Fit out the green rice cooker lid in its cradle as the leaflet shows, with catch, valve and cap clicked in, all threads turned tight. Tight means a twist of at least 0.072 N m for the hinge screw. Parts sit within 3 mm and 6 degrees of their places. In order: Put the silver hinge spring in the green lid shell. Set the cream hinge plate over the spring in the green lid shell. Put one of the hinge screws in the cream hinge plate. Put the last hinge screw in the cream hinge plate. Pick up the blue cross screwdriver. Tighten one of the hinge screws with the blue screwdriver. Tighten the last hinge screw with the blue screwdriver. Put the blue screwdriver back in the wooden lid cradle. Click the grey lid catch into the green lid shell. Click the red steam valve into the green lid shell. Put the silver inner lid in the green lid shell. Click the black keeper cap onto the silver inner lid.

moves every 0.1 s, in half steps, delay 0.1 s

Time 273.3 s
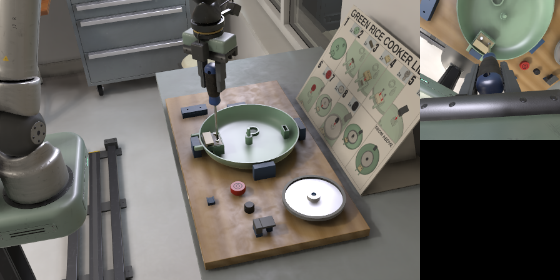C536 R493639488501600499588499452032e405557497

R500500500500390500500
R500500500500390500500
R500498500500390500500
R500498500500390500500e501496483
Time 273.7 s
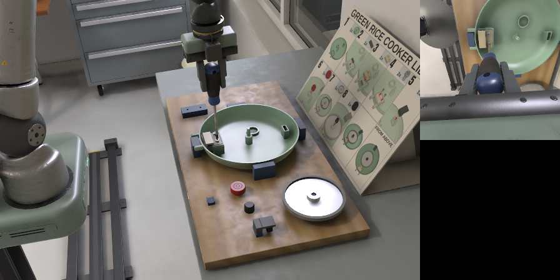C536 R493639488501600500594499535032e405555488

R502500501500396500500
R500500500500436500500
hold
R499500502
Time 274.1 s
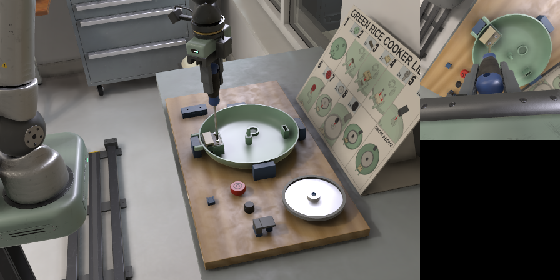C536 R493639488501600501549499587032e406554485

R500500503500500500500
R500500500
R500506500
R500510500500508500500
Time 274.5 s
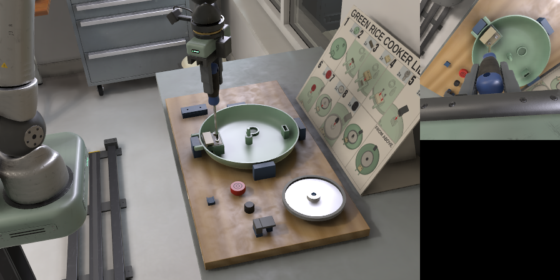C536 R493639488501600501548499588032e406554485

R500506500500548500500
R500502500500590500500e498502519
R500504500500606500500
R500504500500610500500e497506526
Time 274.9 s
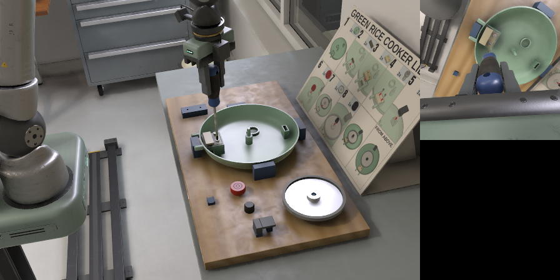C536 R493640488501600501576499565032e406554487

R500504500501610498500
R500504500500610500500e498510534
R502504501500610500500
R502504501500612500500e500516551
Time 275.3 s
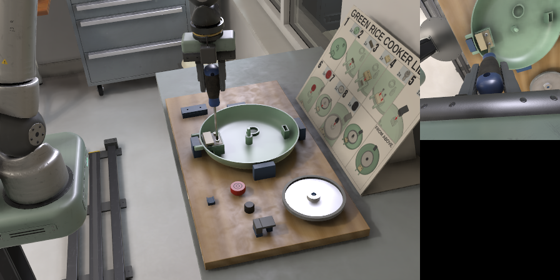C536 R492640488501600500599499485032e405556493

R500504500498612499500
R502504501498610499500e503526561
R501504498498610499500
R503504500498612499500e509536569
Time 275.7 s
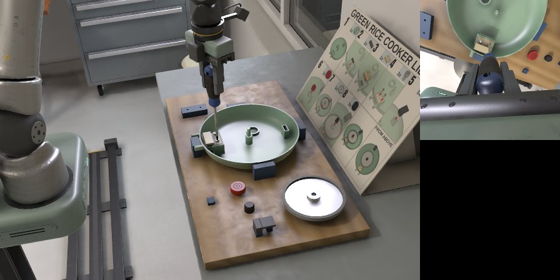C536 R492640488500600499554499416032e406560505

R501504498498612499500
R500504500498610499500e515548571
R500504500497610500500
R502504501497610500500
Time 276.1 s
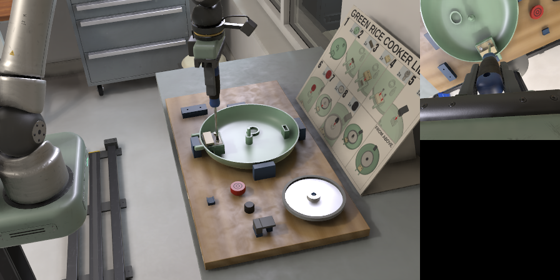C536 R492640488500600500471500404032e408568519

R501504498497610500500e524554557
R501504498497612500500
R500504500497612500500e525558548
R500504497498610499500
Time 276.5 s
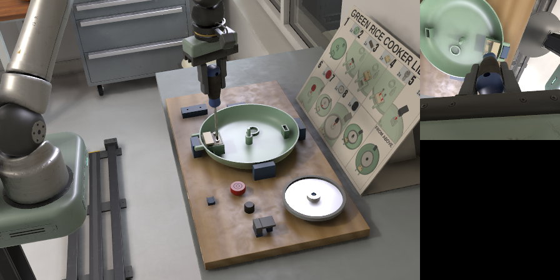C536 R493640489499600500409499459032e413580531

R500504497500610500500e529560538
R501502498499602502500
R502498501497564500500
R500492500497514500500
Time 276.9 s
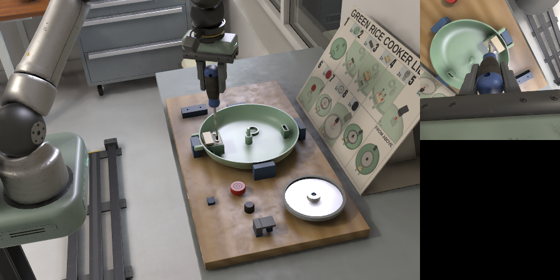C536 R493641488499600502408498540032e419591538

R500492497498456499500
R500496497500410500500e479456475
R498498499500392500500
R502500501500390500500e476448463
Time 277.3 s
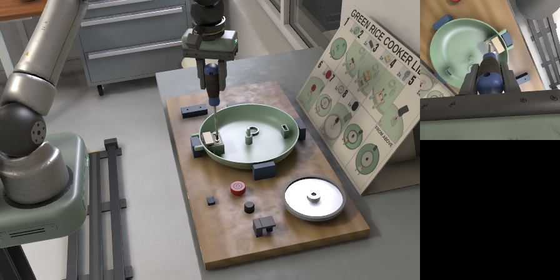C536 R492639488499600500401499514032e417588536

R499500502500390500500
R500500500500390500500e476450456
R498498499500390500500
R500498500500390500500
